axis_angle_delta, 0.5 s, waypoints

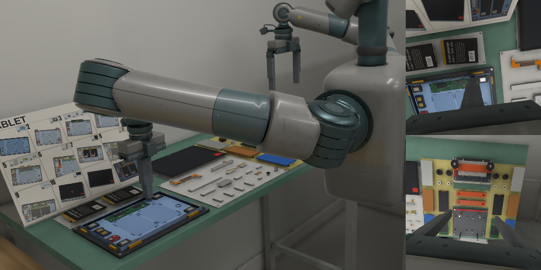R 512 -511 201, 0 0 -100, -25 -97 0, 128. L 601 193 24, 0 0 -100, -18 -98 0, 0. Base. Camera -238 1055 548, 57 -77 -29, -82 -57 -8

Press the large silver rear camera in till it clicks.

right position: 0.0 0.1 0.0
left position: 0.0 0.0 -1.7; rotation: -0.86 0.51 0.01 0.3
base: 0.0 0.0 0.0
